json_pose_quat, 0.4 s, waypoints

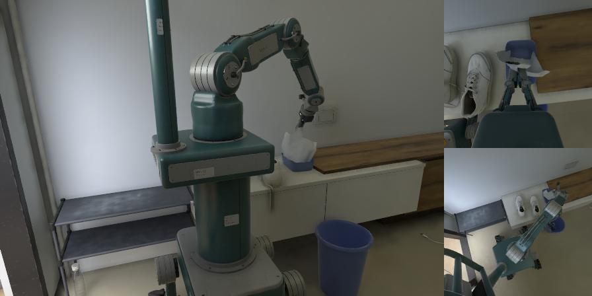R 460 -545 730, 64 -6 -77, -9 -100 1, 0. Base. Camera -796 236 1052, 92 -28 -29, -30 -95 -3
{"arm": {"position": [0.460, -0.545, 0.730], "rotation": [0.019, 0.939, -0.042, 0.340], "gripper": 0.000}, "base": [0.000, 0.000, 0.000]}

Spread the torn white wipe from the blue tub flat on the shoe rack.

{"arm": {"position": [0.462, -0.545, 0.815], "rotation": [0.019, 0.939, -0.041, 0.341]}}
